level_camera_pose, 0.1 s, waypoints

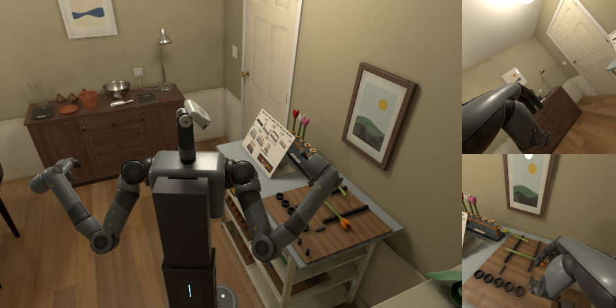R 359 822 991, -21 91 36, 94 8 34, 15, tips 17 25 123, 25 68 125, 6 44 75, -13 40 67. L -738 892 1156, 3 81 58, -4 58 -81, 45, tips 17 -16 123, 26 -77 124, 6 -77 124, -13 -41 67. Base. Camera 1186, 0 56 83, 100 0 0
R590705498479591536594508534015t500500500i500500500m500500500r500500500 L316723539503581558496558419045t500500500i500500500m500500500r500500500 B500500500

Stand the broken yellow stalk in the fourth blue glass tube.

R590706499480591536594508534014i500499500m500500499r500500499 L316723541503582558496558419046m500501500 B562500499
